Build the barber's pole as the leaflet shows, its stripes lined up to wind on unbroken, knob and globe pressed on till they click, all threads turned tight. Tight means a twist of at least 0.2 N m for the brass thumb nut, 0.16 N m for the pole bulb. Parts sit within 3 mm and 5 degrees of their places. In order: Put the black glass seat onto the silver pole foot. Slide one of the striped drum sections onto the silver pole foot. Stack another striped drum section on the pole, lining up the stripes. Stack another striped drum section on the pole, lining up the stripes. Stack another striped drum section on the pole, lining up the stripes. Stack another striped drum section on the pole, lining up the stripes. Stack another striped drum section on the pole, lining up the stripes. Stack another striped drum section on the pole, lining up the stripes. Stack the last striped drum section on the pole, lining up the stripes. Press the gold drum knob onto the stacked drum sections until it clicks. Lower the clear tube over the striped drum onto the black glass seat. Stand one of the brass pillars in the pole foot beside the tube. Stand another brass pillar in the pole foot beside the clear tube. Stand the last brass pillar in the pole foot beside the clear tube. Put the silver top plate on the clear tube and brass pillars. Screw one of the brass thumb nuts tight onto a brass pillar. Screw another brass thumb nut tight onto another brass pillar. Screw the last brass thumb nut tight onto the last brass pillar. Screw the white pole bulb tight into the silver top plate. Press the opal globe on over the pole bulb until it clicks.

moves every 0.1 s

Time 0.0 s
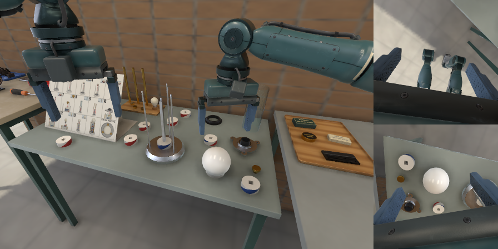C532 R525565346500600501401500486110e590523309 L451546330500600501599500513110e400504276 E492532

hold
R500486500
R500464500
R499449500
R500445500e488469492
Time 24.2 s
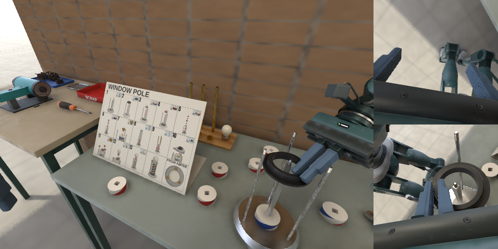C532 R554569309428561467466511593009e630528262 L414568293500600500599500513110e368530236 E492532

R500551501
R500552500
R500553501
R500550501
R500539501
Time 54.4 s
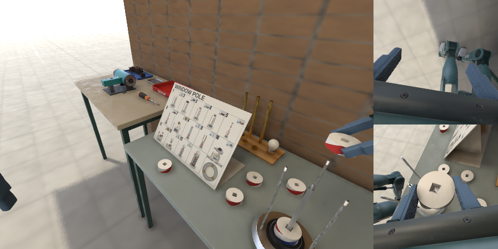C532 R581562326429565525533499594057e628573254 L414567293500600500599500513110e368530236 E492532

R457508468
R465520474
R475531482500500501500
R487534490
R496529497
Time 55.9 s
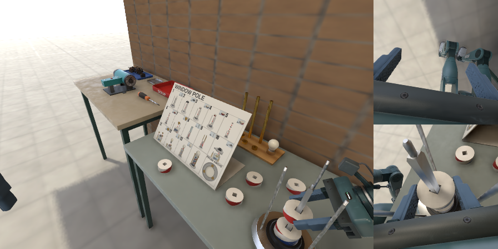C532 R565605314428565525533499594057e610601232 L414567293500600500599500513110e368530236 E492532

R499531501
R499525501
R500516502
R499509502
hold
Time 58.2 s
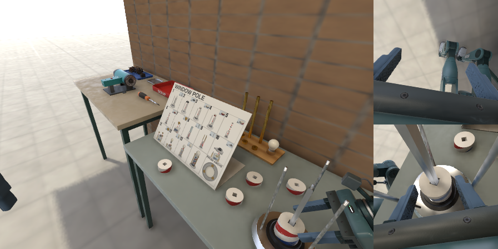C532 R571611312428565525533499594064e609601228 L414567293500600500599500513110e368530236 E492532

R526476491
R527476491
R524478492
R514487495
hold
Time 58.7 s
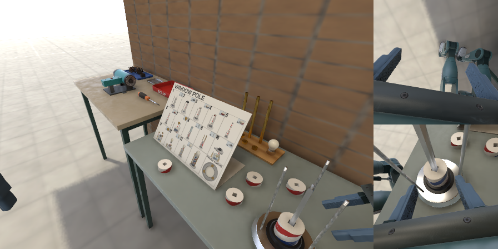C532 R582601308428565525533499594064e613597227 L414567293500600500599500513110e368530236 E492532

hold
hold
R500500500
R500497501500501499514
R502485506498504498500
R505471512495508497500
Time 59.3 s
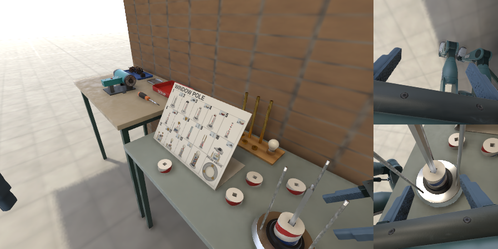C532 R583597310430567527536501593078e614596228 L414567293500600500599500513110e368530236 E492532

R507456518493511495500
R508446522492514494500
R509441525492516493500
R510446529492516494500
R514459540493517494500
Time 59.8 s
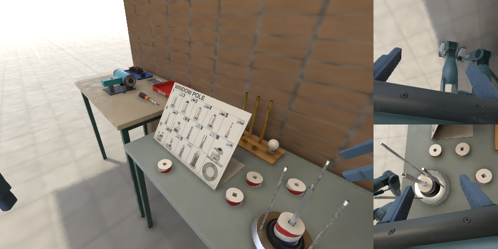C532 R588569323447578532560508579078e629574245 L414567293500600500599500513110e368530236 E492532

R518479550493519494500
R519507552494520494500
R517532546495520493500
R514552533495519494500
R511562523496518494500
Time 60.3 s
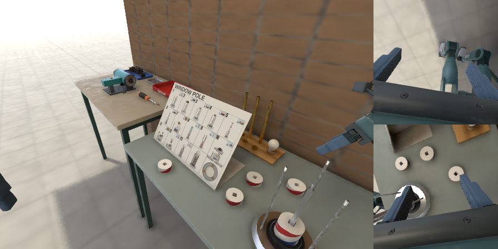C532 R596581346468587538585508553078e634550255 L414567293500600500599500513110e368530236 E492532

R509566517497518495500
R508566515498518495500
R508567515499518495500e495469522
R508563514499517495500e489464533
R505551510499513496500e487475534
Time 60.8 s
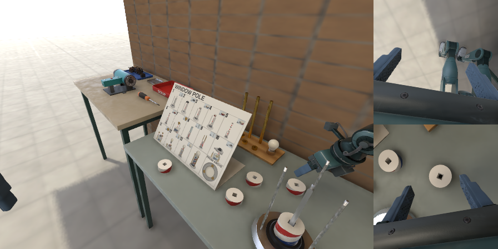C532 R600613354489591541597501523078e631537264 L414568293500600500599500513110e368530236 E492532

R504536507500509498500e488487528
R502518503500504499500e494495513
R501506500
hold
hold
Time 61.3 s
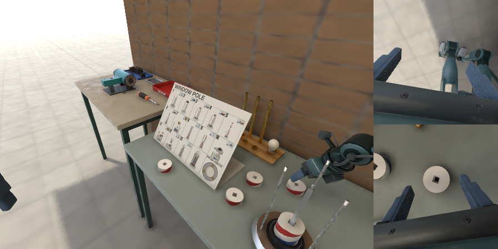C532 R601620356493591541598500518078e628533272 L414567293500600500599500513110e368530236 E492532

R499514502501501501500
R498526505501501501497
R498529505e488497523
R498524505501500500497e486496524
R499522505e486496522
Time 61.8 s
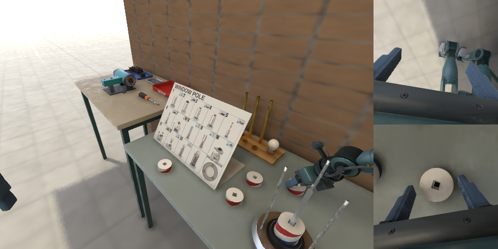C532 R600631358493590543599500517072e623532280 L414567293500600500599500513110e368530236 E492532

R499520504500500500497e486498521
R500512503e490498514
Re496498505
hold
R500500499500500500497
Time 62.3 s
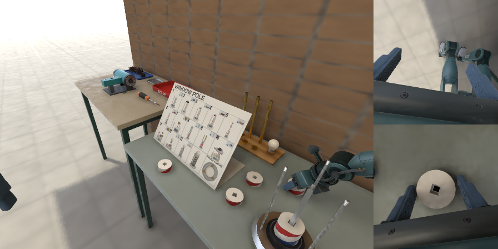C532 R600636359493590543599500517066e619532287 L414567293500600500599500513110e368530236 E492532

hold
R500500500500500500497
hold
R500500500500500500497
hold
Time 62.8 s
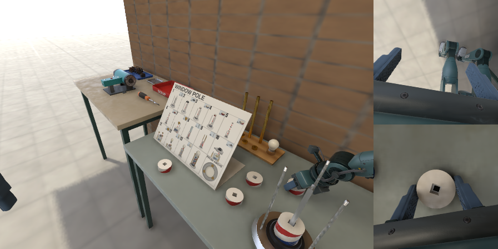C532 R600636359493590543599500517060e619532286 L414567293500600500599500513110e368530236 E492532

R500500500500500500497
hold
R500500500500500500497
hold
hold
R500500500500500500496
R500500500500500500509
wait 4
R500490500
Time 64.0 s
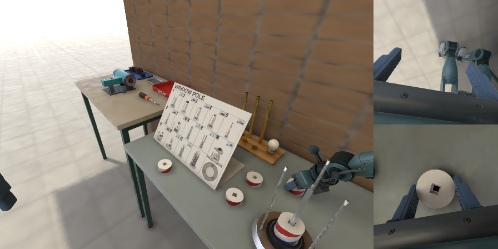C532 R600635359493590543599500517057e619532286 L414567293500600500599500513110e368530236 E492532

R500476499500499500500
R497459492499495500500
R493447485498490499500
R490443480498486499500e523503453
R489445479498485499500e521515456
